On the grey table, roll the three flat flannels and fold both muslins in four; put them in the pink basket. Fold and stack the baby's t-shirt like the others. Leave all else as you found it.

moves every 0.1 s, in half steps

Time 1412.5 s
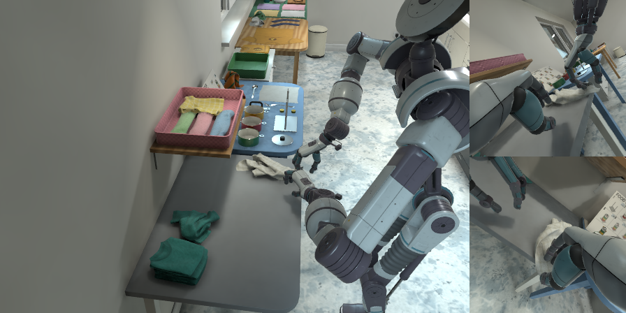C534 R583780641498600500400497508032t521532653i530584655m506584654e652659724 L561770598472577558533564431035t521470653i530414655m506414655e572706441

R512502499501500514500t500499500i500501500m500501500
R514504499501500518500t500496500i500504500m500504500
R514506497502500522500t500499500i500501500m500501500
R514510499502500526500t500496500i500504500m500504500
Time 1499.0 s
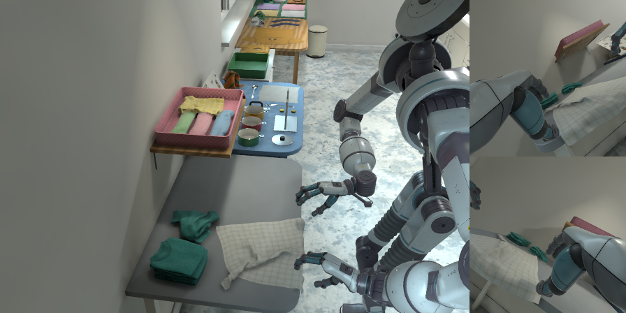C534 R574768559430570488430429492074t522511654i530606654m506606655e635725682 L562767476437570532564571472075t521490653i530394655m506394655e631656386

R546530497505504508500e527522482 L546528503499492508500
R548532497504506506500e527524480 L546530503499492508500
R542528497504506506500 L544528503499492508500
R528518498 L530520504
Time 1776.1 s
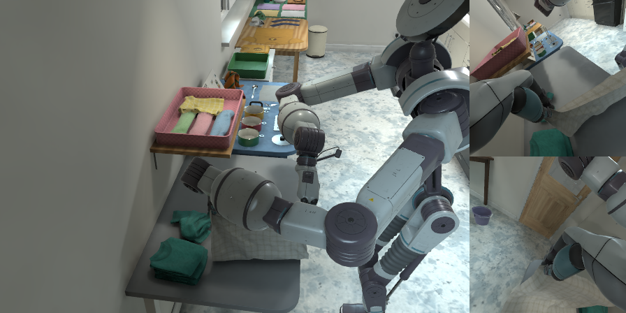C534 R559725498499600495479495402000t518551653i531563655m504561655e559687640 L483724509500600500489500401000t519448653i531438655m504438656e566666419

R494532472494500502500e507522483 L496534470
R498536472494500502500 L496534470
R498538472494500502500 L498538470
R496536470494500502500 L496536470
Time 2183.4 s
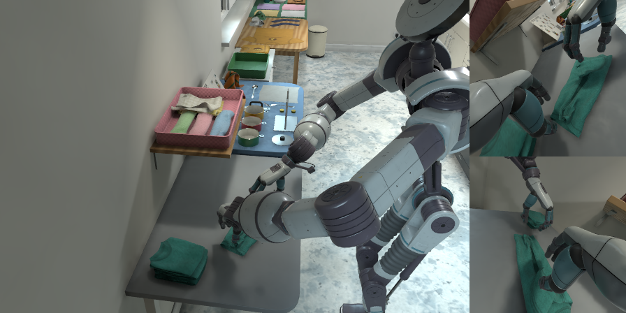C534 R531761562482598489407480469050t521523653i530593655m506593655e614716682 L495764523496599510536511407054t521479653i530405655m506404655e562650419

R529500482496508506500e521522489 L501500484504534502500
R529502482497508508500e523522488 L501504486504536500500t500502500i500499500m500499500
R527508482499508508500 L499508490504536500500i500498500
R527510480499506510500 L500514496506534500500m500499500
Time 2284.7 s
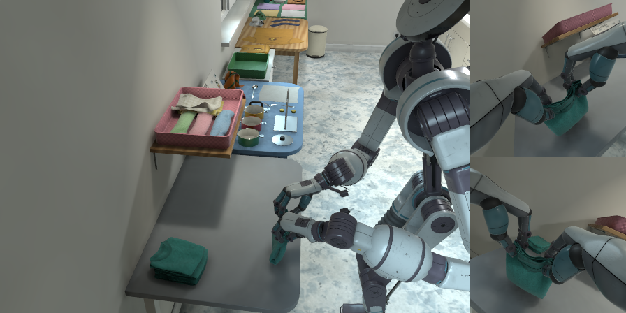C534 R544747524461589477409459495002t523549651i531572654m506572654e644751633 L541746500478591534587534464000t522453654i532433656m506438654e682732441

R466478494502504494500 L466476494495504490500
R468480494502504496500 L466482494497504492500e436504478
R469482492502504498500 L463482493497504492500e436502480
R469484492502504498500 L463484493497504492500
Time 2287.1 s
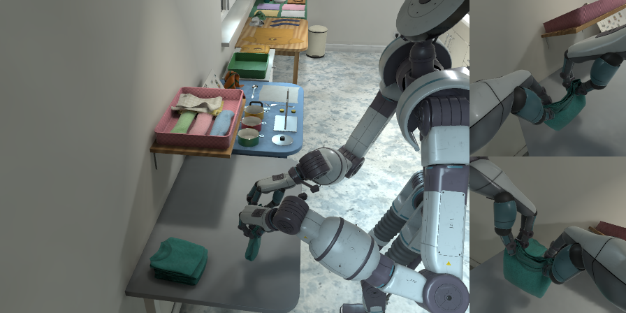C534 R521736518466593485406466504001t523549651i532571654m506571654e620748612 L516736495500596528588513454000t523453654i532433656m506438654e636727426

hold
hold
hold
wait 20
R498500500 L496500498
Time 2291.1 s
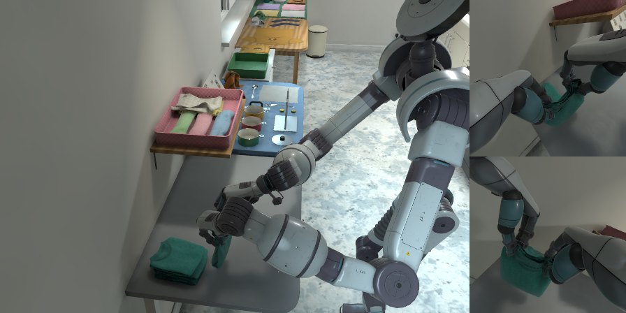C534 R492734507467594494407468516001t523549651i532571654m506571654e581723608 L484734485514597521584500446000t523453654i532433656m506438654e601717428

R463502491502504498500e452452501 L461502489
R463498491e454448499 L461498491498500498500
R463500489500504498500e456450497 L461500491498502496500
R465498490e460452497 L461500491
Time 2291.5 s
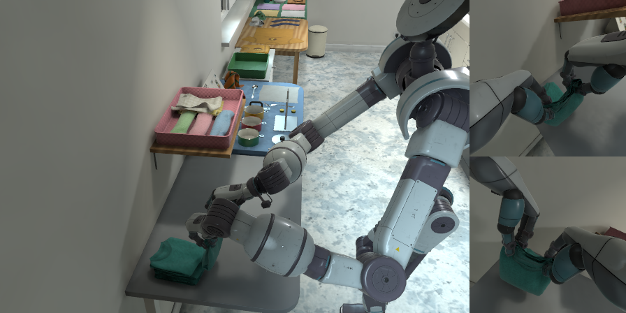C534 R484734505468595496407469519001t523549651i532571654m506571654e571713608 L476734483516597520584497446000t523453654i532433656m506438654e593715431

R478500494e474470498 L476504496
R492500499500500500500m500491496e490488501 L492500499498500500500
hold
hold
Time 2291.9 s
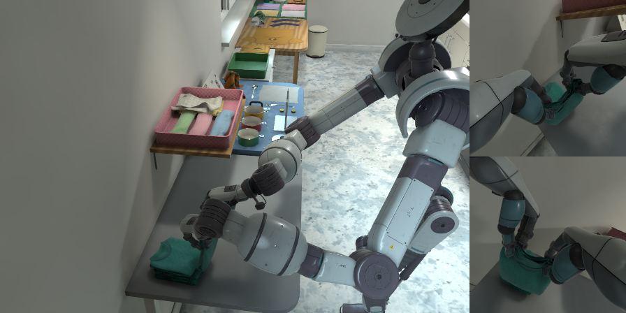C534 R481735505468595496407469520001t523549651i532571654m505570653e568709608 L473735482517597518584496446000t523453654i532433656m506438654e590714432

Rt502526489
hold
hold
R498500500
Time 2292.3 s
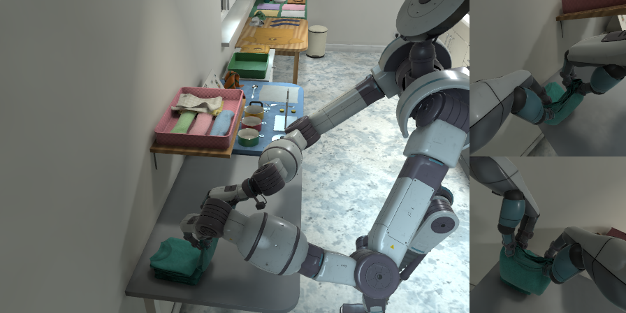C534 R481735505468595496407469520001t523549652i532571654m505570653e568709608 L473735482517597518584496446000t523453654i532433656m506438654e590714432

hold
hold
hold
hold
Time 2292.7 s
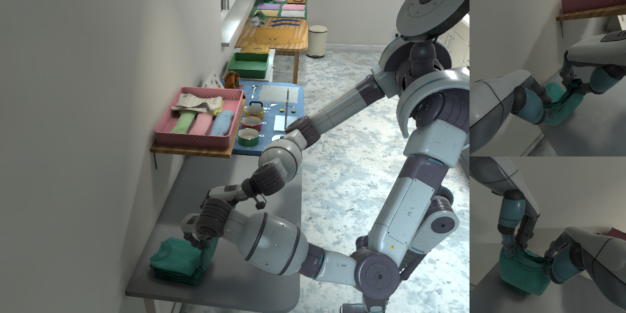C534 R481735505468595496407469520001t523549652i532571654m505570653e568709608 L474735482517597518584496446000t523453654i532433656m506438654e590714432

hold
hold
hold
hold
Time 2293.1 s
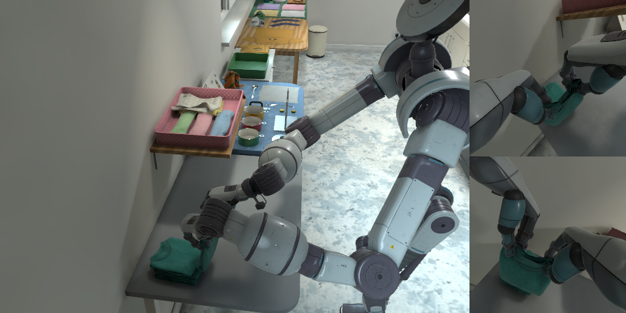C534 R481735505468595496407469520001t523549652i532571654m505570653e568709608 L473735482517597518584496446000t523453654i532433656m506438654e590714432

hold
hold
hold
hold
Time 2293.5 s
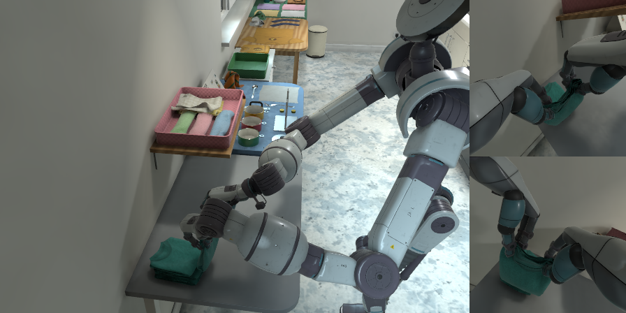C534 R481735505468595496407469520001t523549652i532571654m505570653e568709608 L473735482517597518584496446000t523453654i532433656m506438654e590714432

hold
hold
hold
hold
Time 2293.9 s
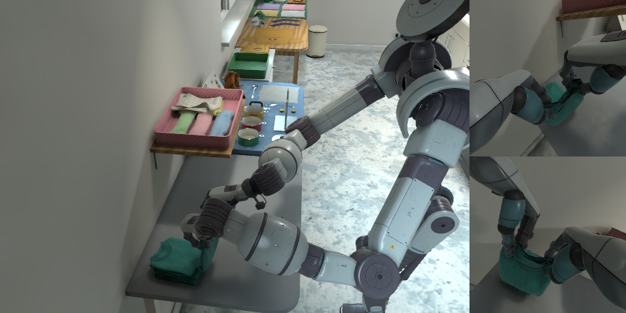C534 R481735505468595496407469520001t523549652i532571654m505570653e568709608 L473735482517597518584496446000t523453654i532433656m506438654e590714432

hold
hold
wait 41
R490504503502504500500e492490499 L488502501498500498500
R480506505502506502500e484480497 L478504506498500496500
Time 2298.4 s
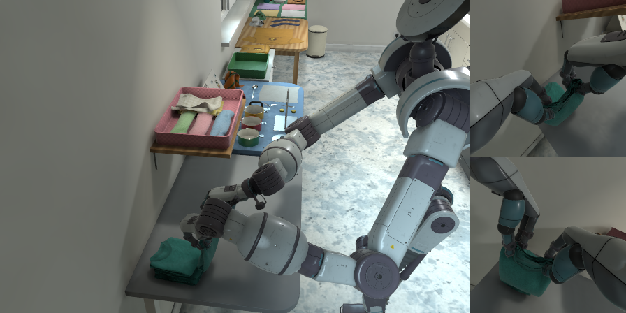C534 R480735505468595497407469520001t523549652i532571654m505570653e568709607 L473735482517597518584495446000t523453654i532433656m506438654e589714432

R474506508504506502500e480474497 L470506508496500494500
R472508508504506502500e482474497 L472510508496500494500
R476508506504506502500e482474495 L474508506496500494500
R478508506504506502500e484474495 L478508506496500494500
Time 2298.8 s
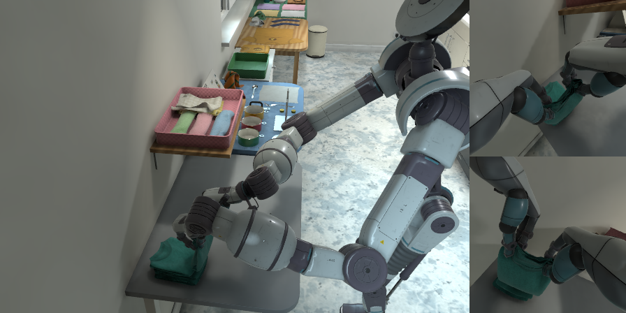C534 R475737506466594501409467523001t523550652i532571654m505570653e564703606 L467737484521596516584490446000t523453654i532433656m506438654e583712436

R482508505e486476499 L480508505
R482510505e488478503 L482510505
R484512505e488482505 L484516503
R486514505e488482507 L484514503
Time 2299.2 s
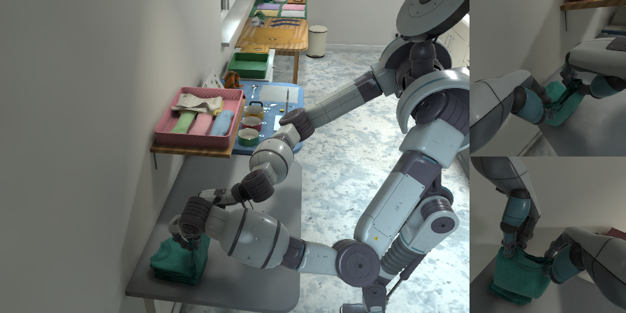C534 R471739507466594502409466524001t523550652i532571654m505570653e561699606 L464739485523596515584489446000t523453654i532433656m506438654e579711439

R486514505e488482507 L484514503
R484512505e488480505 L486512505
R484514507e490482505 L486514505
R482512507e490480505 L484514505
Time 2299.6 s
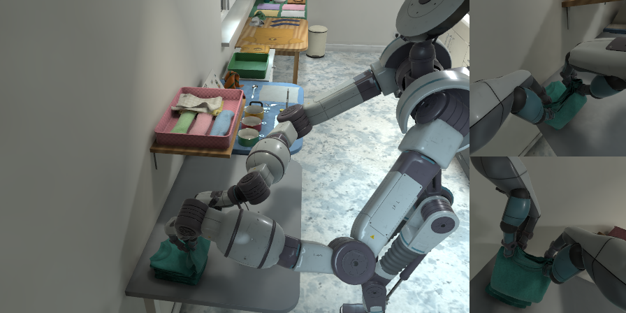C534 R468742508466594502409466524001t523550652i532571654m505570653e559695607 L461742486523596515584489446000t523453654i532433656m506438654e577711441

R482510507e490480503 L480512505
R480512507e490480503 L480512505
R480512507e494488500 L480512505
R478512507e496494498 L480512505
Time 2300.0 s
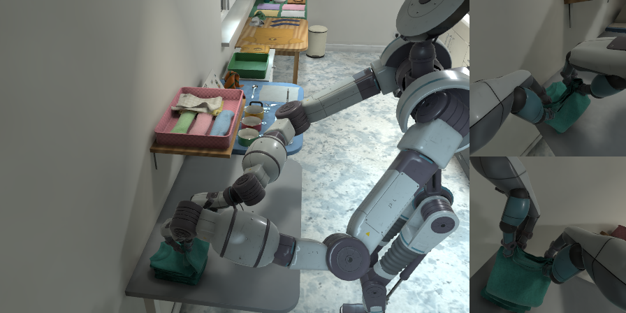C534 R464744510466594502409466524001t523550652i532571654m505570653e557691607 L457744487523596515584489446000t523453654i532433656m506438654e574710444

R480512507 L480512507
R480514507 L480512505
R480514507 L480514505
R480516507 L478516506
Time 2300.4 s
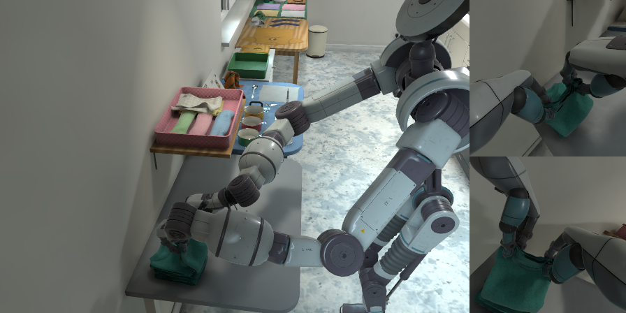C534 R460746511466594502409466524001t523550652i532571654m505570653e557691606 L453747488522596515584489446000t523453654i532433656m506438654e571710447

R480516507 L478518507
R478516507 L478514506
R478518507 L480516505
R480518507 L480518505
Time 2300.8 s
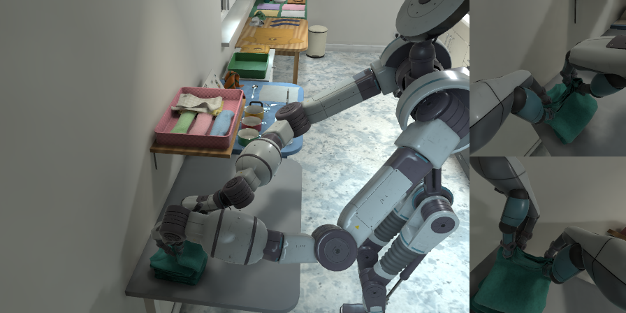C534 R456750512466594502409467524001t523550652i532571654m505570653e557692604 L448750489523596515584489446000t523453654i532433656m506438654e567709451

R481518509500500502500 L478518507
R481516509 L480516507
R486512507 L488510505
Re498494498
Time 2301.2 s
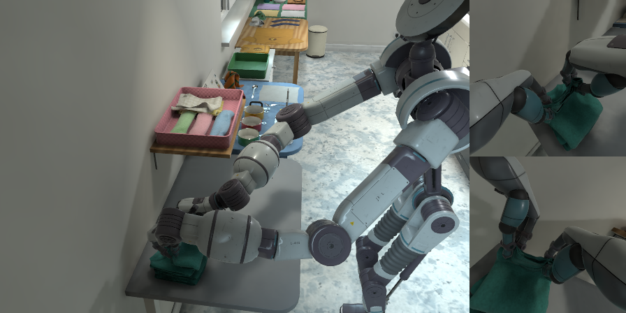C534 R452753514466594502409466524001t523550652i532571654m505570653e557693603 L445753491523596515584489446000t523453654i532433656m506438654e564708455

hold
hold
hold
R500500500
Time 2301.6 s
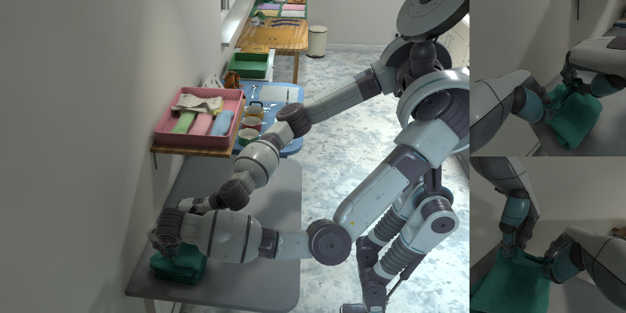C534 R452753514465594502409466524001t523550652i532571654m505570653e557692603 L445753491522596515584489446000t523453654i532433656m506438654e564708455

hold
hold
L500500498
hold
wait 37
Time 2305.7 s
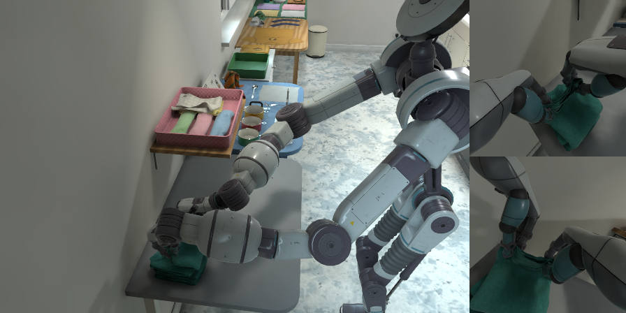C534 R452753513465594502409466524001t523550652i532571654m505570653e557692603 L445753491522596515584489446000t523453654i532433656m506438654e564707455

R492502501 L494504498
R486506501 L486506499
R482508499 L482508499
R482508499 L482508499
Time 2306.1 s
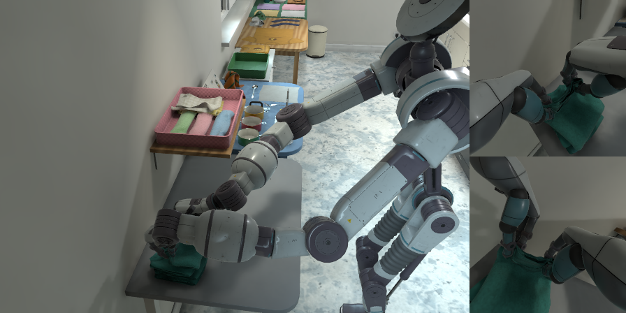C534 R449754513465594502409466524001t523550652i532571654m505570653e557692601 L442754491522596515584489446000t523453654i532433656m506438654e562706456

R482508501 L484510499
R482508503 L484506499
R484510503 L486508499
R484510503 L486512501
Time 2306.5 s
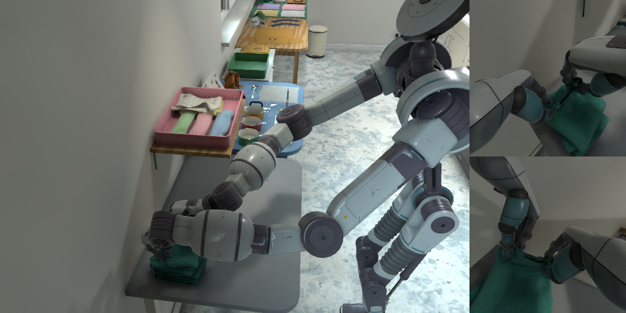C534 R446756514466594502409466524001t523550652i532571654m505570653e557691598 L439756491522596515584489446000t523453654i532433656m506438654e559704459

R486512505 L486512503
R486512505 L486512505
R486514507 L488512503
R486514507 L488514505
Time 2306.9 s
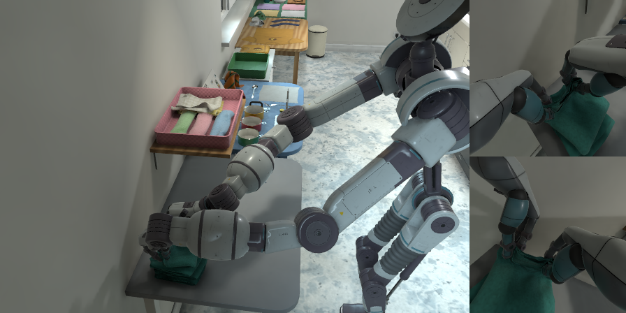C534 R443758514465594502409466524001t523550652i532571654m505570653e557692596 L436759491522596515584489446000t523453654i532433656m506438654e557703462

R486512505 L486512503
R486514505 L486514505
R486516507 L488516505
R489518509 L490518507
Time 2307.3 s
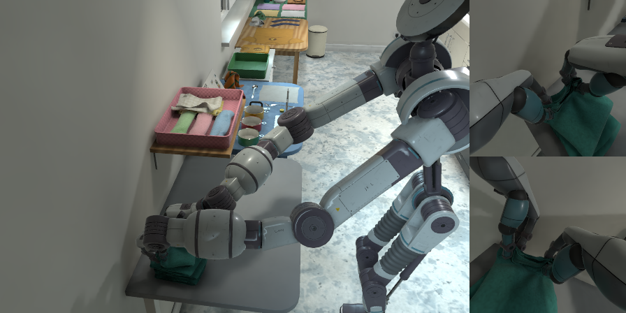C534 R441761515465594502409466524001t523550652i532571654m505570653e558692593 L434762493522596515584489446000t523453654i532433656m506438654e554701465

R489520509m501491496 L488518507
R489522509 L488520507
R489524511e499498490 L490522507500500500500
R491522509 L490522507
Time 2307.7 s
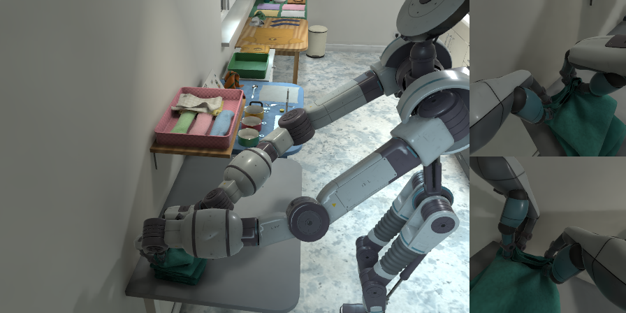C534 R438765517465594502409466524001t523550651i532571654m505570654e558692591 L431765494522596515584489446000t523453654i532433656m506438654e551699469

R492516507 L492514505
R496510504
Ri497481492
hold
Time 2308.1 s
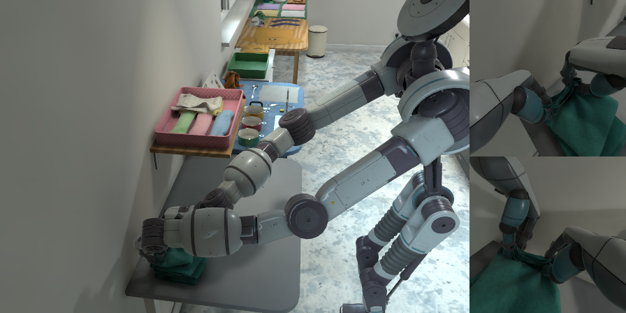C534 R438765517465594502409466524000t522550651i530572654m505570654e558692590 L431765494522596515584489446000t523453654i532433656m506438654e550697470

hold
hold
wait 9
L500510500
hold
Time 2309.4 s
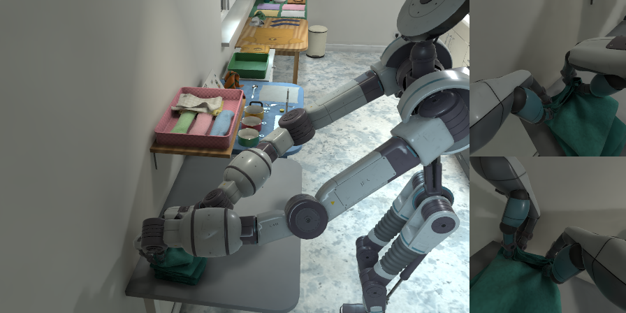C534 R438765517465594502409466524000t522550651i528572654m505570654e558692590 L431765494522596515584489446000t523453654i532433656m506438654e550698470

R498504504 L500506500
R500498504 L500500498
R500492504 L502494498500502500500
R502488502 L504488498
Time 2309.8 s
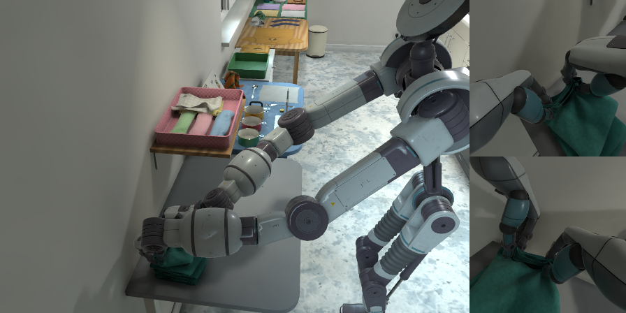C534 R439764517465594502409466524000t522550651i528572654m505570654e558692592 L431765494522596515583489446000t523453654i532433656m506438654e550698469

R504484502500502500500 L504484498500502500500
R506484502 L506482498
R508484499 L506482498500502500500
R510488499 L508486497500504500500
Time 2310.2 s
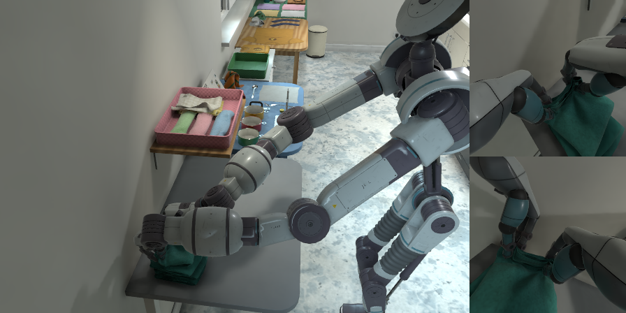C534 R440761517465594502409466525000t521550651i528572654m505570654e557691594 L432761494522596514583489445000t523453654i532433656m506438654e552699467

R512488497500502500500 L508488497500506500500
R512488499 L508488497500506500500
R512488497500502498500 L508490497500506498500
R512490497502504498500 L508488497
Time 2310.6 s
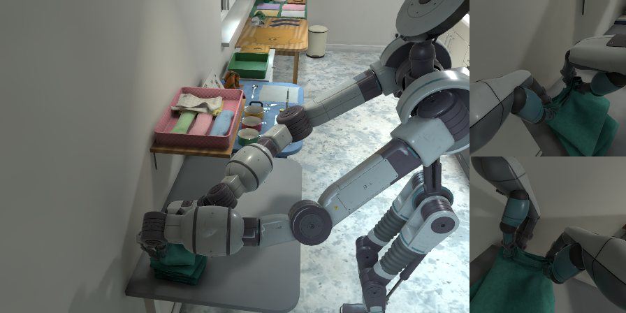C534 R442758516465594502410466526000t521550651i528572654m505570654e557691596 L433758494523596513581489442000t523453654i532433656m506438654e552699466

R514490495 L510490497500504500500
R514492495500502500500 L510492495500506500500
R514494497500502500500 L510494495500506500500
R514494497500502500500 L506492500500508500500
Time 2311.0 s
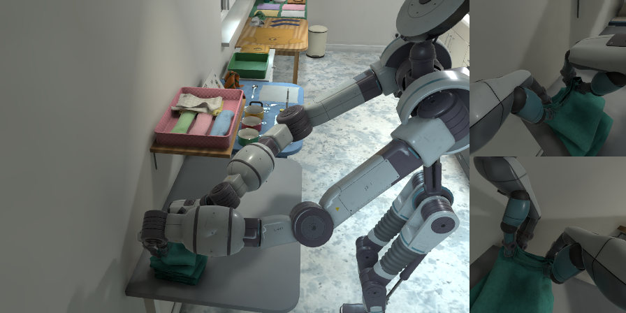C534 R445756515465594503410466527000t521550651i528572654m505570654e557692597 L435756493523596513579489439000t523453654i532433656m506438654e553700464

R514498499500504500500 L506498502500508498500
R516500497500504500500 L506498502502508498500
R514500497e500498500 L506500502502508500500
R512502497502504500500e500496500 L506502500500508500500
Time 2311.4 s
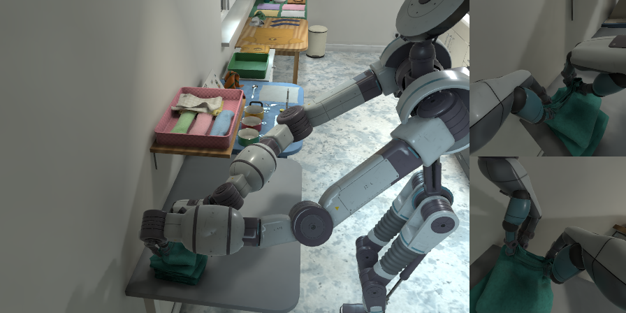C534 R448756515465594504411466529000t521550651i528572654m505570654e557692598 L437755493524596512575489435000t523453654i531433656m506438654e553699464

R508504499 L504506502500508500500
R508512499 L502512502i497523489
R500514502 L498512502
R498514502 L496512502
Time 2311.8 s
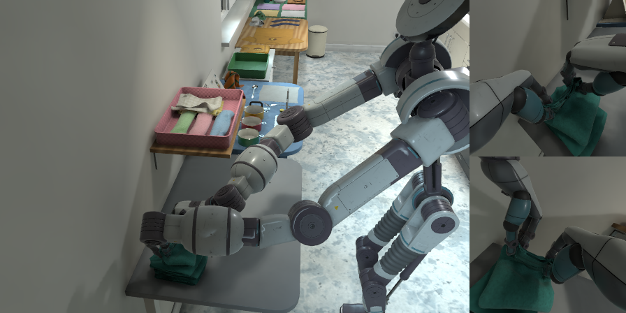C534 R449757515465594505411466531000t521550651i528572654m505570654e558692597 L437757494524596511573490432000t524452654i533433656m506438654e552699465

R498516504 L496518504
R496518506 L496518504
R494518504 L494516504
R494518504 L494516502498500500500
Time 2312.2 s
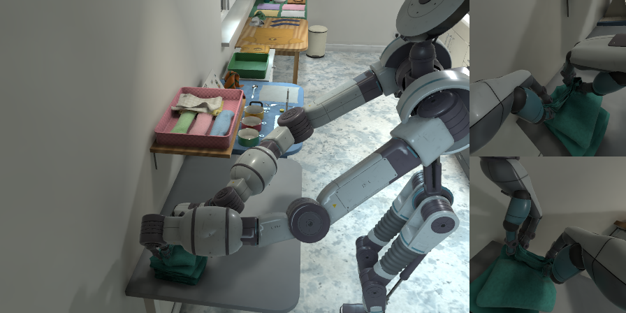C534 R448760516465594505411466531000t521550651i528572654m505570654e558694596 L436760495524596511573489432000t524452654i533433656m506438654e551698467

R494518502 L494518504
R494518504 L494520504
R494518502 L494520504
R492518505 L492520503
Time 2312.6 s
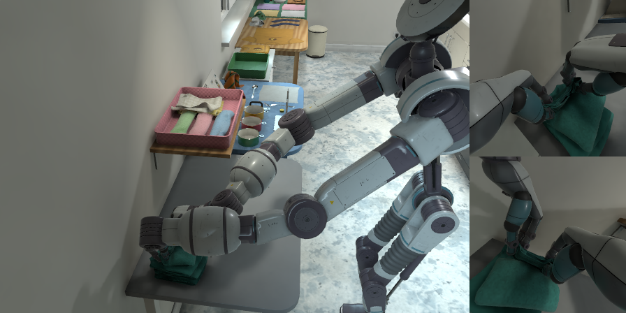C534 R447763516465594505411466530000t521550651i528572654m505570654e559695594 L435764495525596511573489433000t524452654i533433655m506438654e549697470

R494516502 L492514501
R496510502 L496510500
hold
hold
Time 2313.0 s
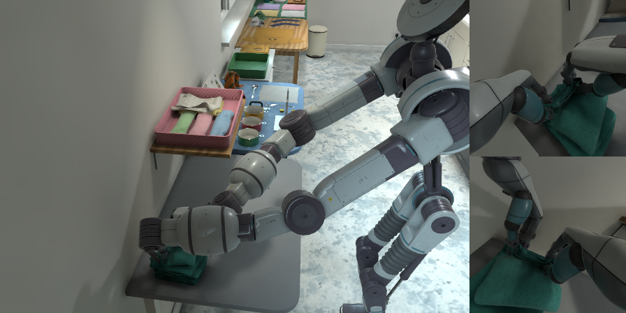C534 R446765516465594505411465530000t521550651i528572654m505570654e559695593 L434765495524596511573489433000t524452654i534433656m506438654e548695472

hold
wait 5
R498502502 L500506500
R500492502 L504494500
R504482502 L508484497500498500500
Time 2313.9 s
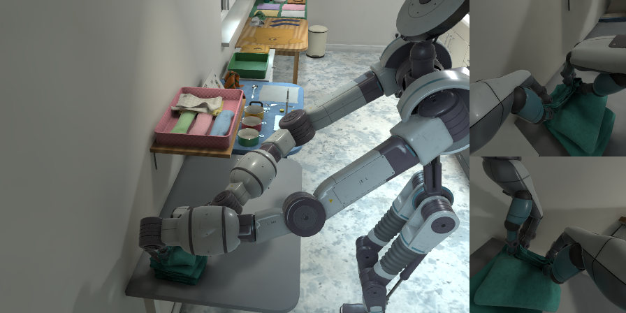C534 R446764516465594505411466530000t521550651i528572654m505570654e559695594 L435764496525596510573489433000t524452654i534433656m506438654e548696471

R506474500e491488521 L510476495
R510472497500498500500e491486521 L512472495500496500500
R512472497 L516472495
R514474499 L518474495502498500500
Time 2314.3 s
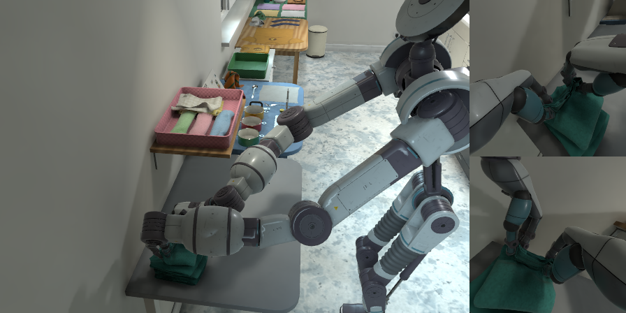C534 R448758516465594504411465530000t521550651i528572654m505570654e558693598 L437758495524597511575489434000t524452654i534433656m506438654e553700466

R516476497 L518476495502498500500
R516478497 L518480493
R516478497500498498500 L518478495500498500500
R516480497 L520480495
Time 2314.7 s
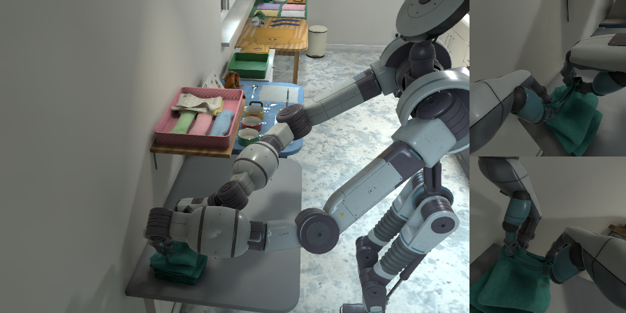C534 R452753515466594504411466529000t521550651i528572654m505570654e557693601 L441754494523597511576489436000t524452654i534433656m506438654e557703461

R516480497 L522478494500498498500
R518478495 L522478493500498498500
R518478495 L520480493
R518480495e495492512 L520480493502498500500
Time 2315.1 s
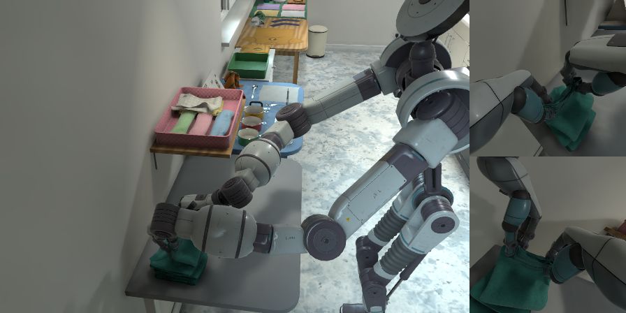C534 R455749514466594504410466529000t521550651i528572654m505570654e557692604 L445749493523597512577489437000t524452654i534433656m506438654e561705457

R518480497e495490512 L520480493
R520478495 L522478493
R520478495500498500500 L520476493
R520480495 L522478493500498498500
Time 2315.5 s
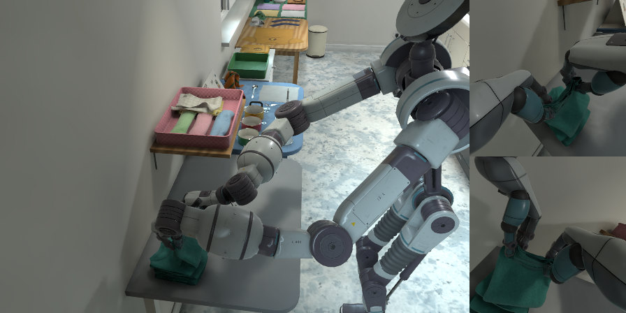C534 R459744513465594503410466528000t521550651i528572654m505570654e556691606 L449745491523596512577489437000t524452654i534433656m506438654e564707453

R518480493 L519478491
R517476491 L517476491
R517476491 L517478491500500500500
R517478491 L517478491
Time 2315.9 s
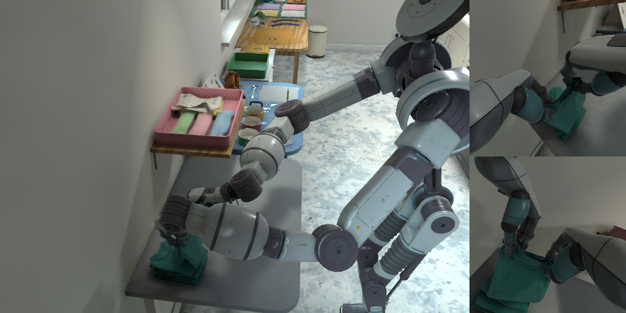C534 R463740511465594503410466528000t521550651i528572654m505570654e556690607 L453740490523596512578489438000t524452654i534433656m506438654e567707449

R515478489 L515476489
R515478487 L515476487
R517480487e496488494 L515480487
R517482485 L515482485
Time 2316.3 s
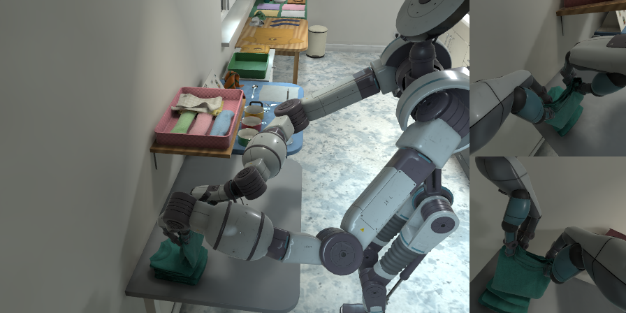C534 R466735509465594503410466528000t521550651i528572654m505570654e555689607 L456735487523596512578489438000t524452654i534433656m506438654e570707446

R517484483 L515484483
R519492481 L517492481500502498500
R521494479 L517494481500504498500
R517494481502502500500 L517494481500504500500
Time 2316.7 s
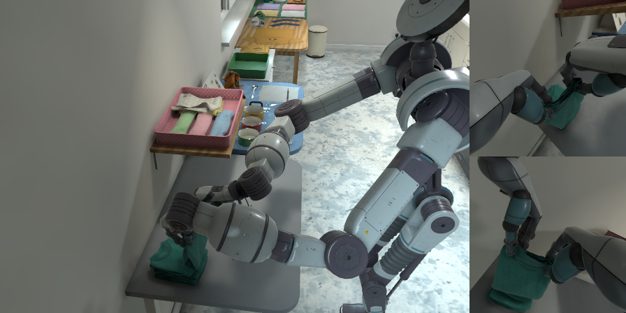C534 R470733505465594503410466528000t521550651i528572654m505570654e555689604 L460733483524596512577489437000t524452654i534433656m506438654e572707443

R511498487 L511498487
L506500494
hold
hold
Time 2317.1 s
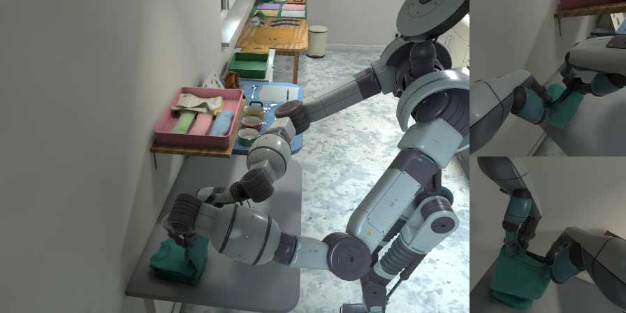C534 R471733504466594504411466529000t521550651i528572654m505570654e555689602 L461733482524596512577489437000t524452654i534433656m506438654e573707441

hold
hold
R502498500
hold
